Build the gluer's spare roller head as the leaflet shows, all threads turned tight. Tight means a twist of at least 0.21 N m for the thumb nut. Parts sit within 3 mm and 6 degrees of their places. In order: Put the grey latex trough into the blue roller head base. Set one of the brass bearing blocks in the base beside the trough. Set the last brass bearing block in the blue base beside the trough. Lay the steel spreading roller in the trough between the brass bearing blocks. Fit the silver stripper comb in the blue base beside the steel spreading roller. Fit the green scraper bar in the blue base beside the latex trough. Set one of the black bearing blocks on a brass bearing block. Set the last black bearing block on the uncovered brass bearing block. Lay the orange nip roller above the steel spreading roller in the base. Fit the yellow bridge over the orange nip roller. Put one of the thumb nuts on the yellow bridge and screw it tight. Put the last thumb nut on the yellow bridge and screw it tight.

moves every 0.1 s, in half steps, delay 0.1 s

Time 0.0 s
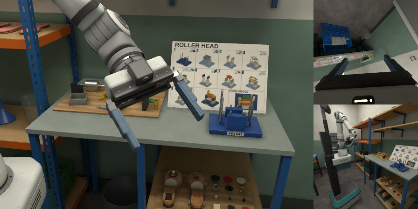C524 R503558351550554432586477545110e407464377

hold
B500500497
B500500490
B501500479
B501500465
R500500500 B501500451
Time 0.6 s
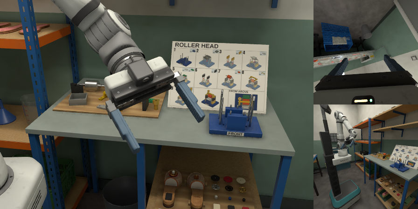C524 R503558349548554430588477542110e408464377

R500500497 B502500439
B502500426
B502501416
R499500498 B502501405
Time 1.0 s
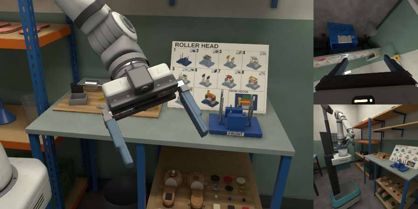C524 R501558338539554425592477532110e409464376

B503501397
B503502391
R501500502500502500500 B502503384
B502503380
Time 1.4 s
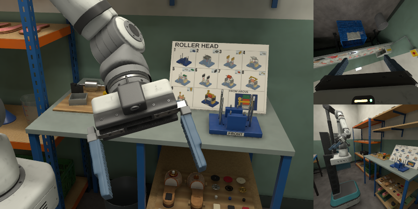C524 R493558315521554418597477510110e413464374

R499500498 B504502377
B503505381
B502507385
B504504388
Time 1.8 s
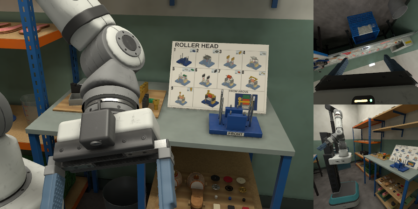C524 R481558296502554416597477488110e416464372

B503507394
B500511407
B502507416
R511502501 B502507422
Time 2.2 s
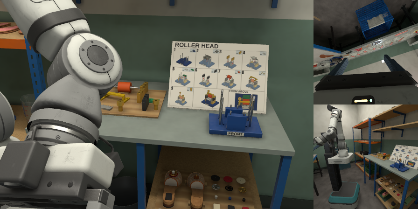C524 R465557281484554417591477467110e419464368

B499511437
B499510447
R503502500500498500500 B500509459
B499510473
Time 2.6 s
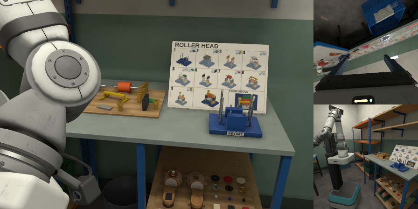C524 R456558272473554420586477455110e421464365

B502511487
R498498501 B510510502
R508500501 B520511520
B530510532
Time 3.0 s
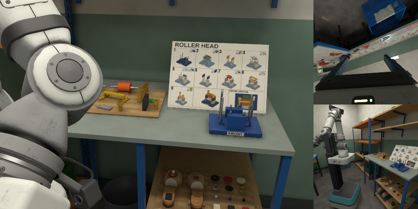C524 R458558274474554420587477456110e422464367

R501500502 B539509545
R503500500 B547509558
B552508567
B554506572
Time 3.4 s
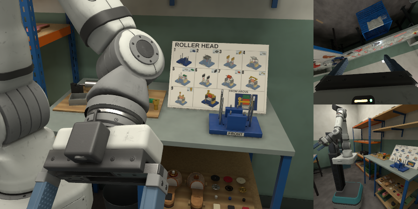C524 R482558296485554417592477469110e432464380

R500502497 B554507578
B552507577
B544503567
B536504557
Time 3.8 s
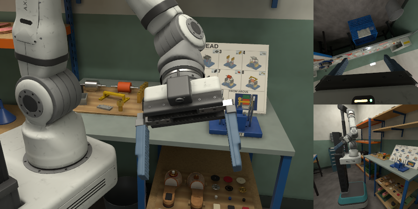C524 R510558329502553415597477488110e444464401

B528507536
B516506520
hold
R498502491
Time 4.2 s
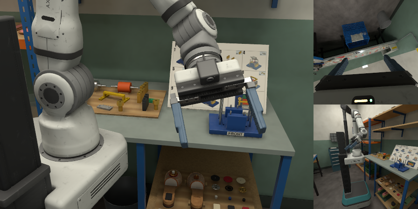C524 R523558346511554416597477498110e450464414

R496498498
hold
hold
hold
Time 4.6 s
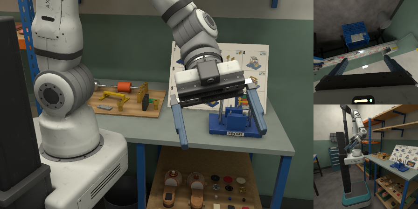C524 R523558346511554416597477498110e450464414

hold
hold
B500500500
R502500503
R509500511502500499500
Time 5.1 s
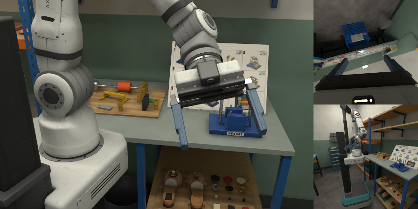C524 R523558346511554416597477498110e450464414

R515500519504500495500
R522500529507500492500
R531500544507498490500
R537502555510498487500
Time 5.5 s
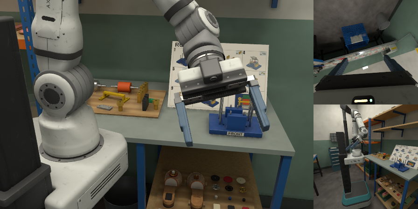C524 R525558350513555418597474498110e450464414

R541502567513498487500
R544502580516498485500
R546504593518498484500
R546504606521498484500
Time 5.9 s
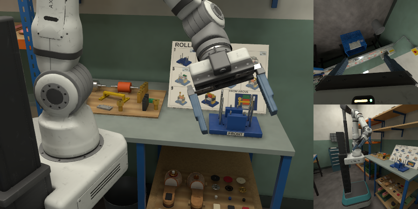C524 R534558363519560423594465497110e451464415

R544504620523498484500
R541504632526498485500
R534504646529496485500
R525504657532496486500
